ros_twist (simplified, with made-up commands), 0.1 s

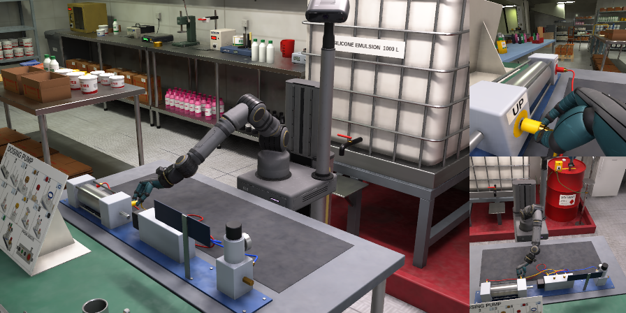R 655 -97 938, 71 -4 -71, -6 -100 0, 1, tips 12 30 104, 13 50 105, 5 38 53. Base. Camera 1543 1315 1696, -65 -68 -34, -72 70 -2

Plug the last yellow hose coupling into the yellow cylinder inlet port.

twist: {linear: {x: 0.018, y: 0.009, z: -0.002}, angular: {x: 0.00, y: 0.00, z: 0.00}}
gripper: {position: 0.000}
thumb: {thumb_x: 0.000, thumb_y: 0.000, thumb_z: 0.000}
index: {index_x: 0.000, index_y: 0.000, index_z: 0.000}
middle: {middle_x: 0.000, middle_y: 0.000, middle_z: 0.000}
cmd_vel: {linear: {x: 0.000, y: 0.000}, angular: {z: 0.00}}
